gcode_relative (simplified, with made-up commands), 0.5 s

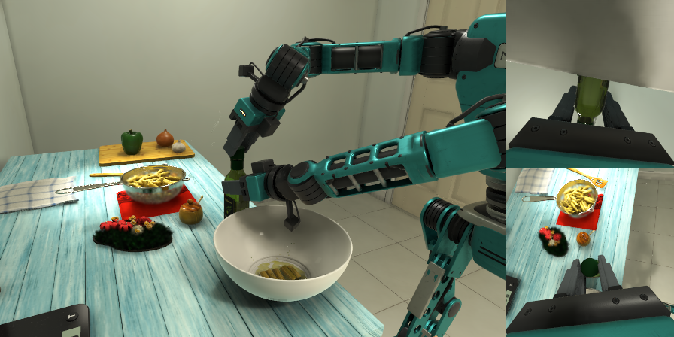R 503 -328 221, 22 -54 -81, -93 -36 -1, 32. L 503 -326 135, 26 -91 -32, 96 28 0, 47. Camera 772 294 418, -42 -84 -34, -90 44 2

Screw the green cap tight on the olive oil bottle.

T1 G91 G1 X0.8 Y-0.1 Z-0.9 A0.3 B0.5 C-3.0 S0.0
T2 G91 G1 X0.0 Y0.0 Z0.0 A0.0 B0.0 C0.0 S37.6
